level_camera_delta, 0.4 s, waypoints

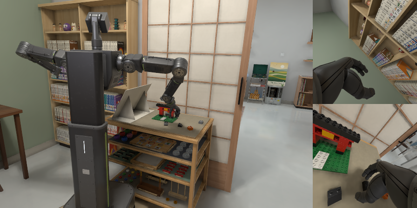R 146 492 1494, -10 100 2, 84 7 54, 41, tips 12 13 104, 20 66 105, 5 66 105, -8 33 55, -18 32 49. L -880 232 1809, -34 71 62, 33 71 -62, 41, tips 13 -12 104, 20 -66 105, 5 -66 105, -8 -33 55, -18 -33 50. Base. Camera 578, 1 25 97, 100 -3 0

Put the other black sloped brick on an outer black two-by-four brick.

R544506489500439490501t500500500i500500500m500500500r500500500l500500500 L500500500500500500501t500500500l501500500 B500500500
